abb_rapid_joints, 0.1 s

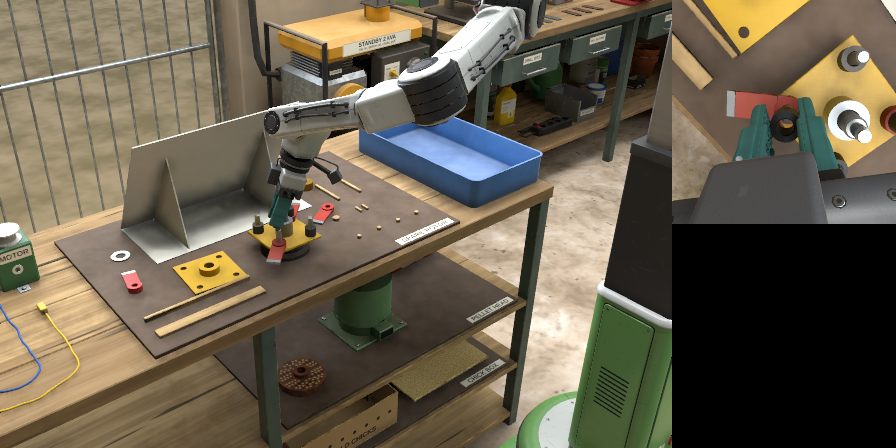R joints -116 84 112 101 -61 -57 -56, 537 448 124, 17 29 -94, 86 -50 0, 24. Torso joints 579. Base. Camera -628 1198 903, 68 -53 -50, -62 -78 -1
MoveAbsJ [-115.9,83.7,112.4,100.8,-61.4,-57.1,-56.0], vmax, fine, tool0;
g_MoveTo 23.8;
Set_torso [579.0];
Set_base [0.0,0.0,0.0];

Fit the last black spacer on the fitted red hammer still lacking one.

MoveAbsJ [-115.7,82.4,113.1,99.8,-60.3,-56.4,-55.9], vmax, fine, tool0;
g_MoveTo 12.5;
